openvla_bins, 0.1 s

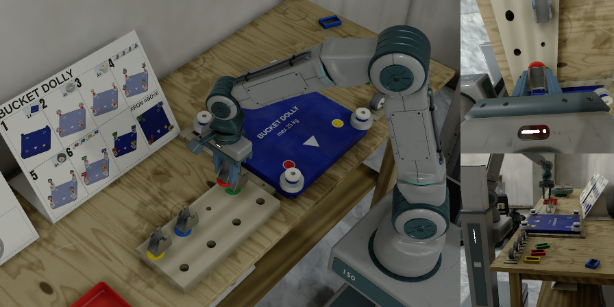R -9 45 1431, -1 70 72, -74 -49 47, 33. Base. Camera 1200, 1 -69 -72

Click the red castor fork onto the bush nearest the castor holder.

146 121 130 128 128 128 41 128 128 128
